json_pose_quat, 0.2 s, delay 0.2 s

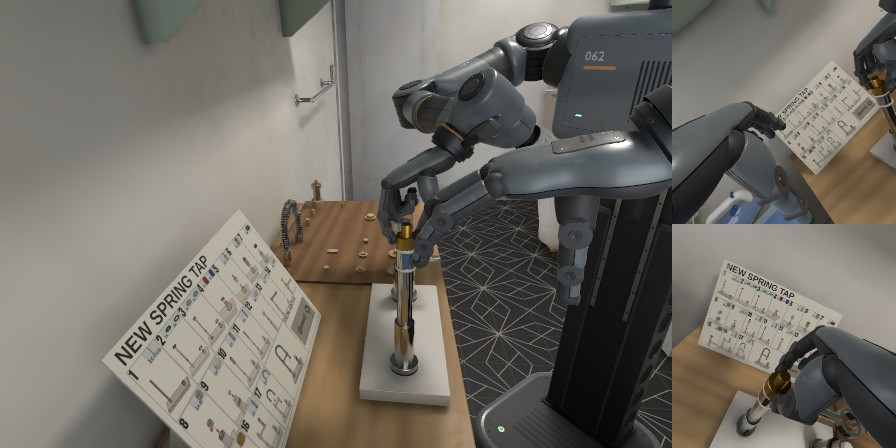R 615 -43 289, 17 17 -97, 70 -72 0, 13, tips 15 27 123, 25 66 125, 6 45 63, -14 43 56. L 717 189 386, 15 -21 -97, -55 79 -26, 96, tips 17 13 122, 29 -106 123, 6 -107 125, -18 -107 121. Base. Camera 983 374 570, -46 -78 -42, -85 53 -6
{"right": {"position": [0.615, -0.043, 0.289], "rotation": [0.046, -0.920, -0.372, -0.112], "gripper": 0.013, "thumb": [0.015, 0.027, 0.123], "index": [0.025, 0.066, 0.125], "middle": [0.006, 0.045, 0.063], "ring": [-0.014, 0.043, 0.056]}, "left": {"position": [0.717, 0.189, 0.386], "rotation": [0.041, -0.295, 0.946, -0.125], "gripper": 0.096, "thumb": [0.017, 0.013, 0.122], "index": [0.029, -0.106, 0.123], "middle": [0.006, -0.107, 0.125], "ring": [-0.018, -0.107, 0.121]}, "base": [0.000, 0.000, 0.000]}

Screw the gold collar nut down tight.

{"right": {"position": [0.614, -0.043, 0.290], "rotation": [0.040, -0.935, -0.333, -0.113], "gripper": 0.015, "thumb": [0.015, 0.024, 0.123], "index": [0.025, 0.068, 0.125], "ring": [-0.013, 0.043, 0.056]}, "left": {"position": [0.717, 0.188, 0.387]}}
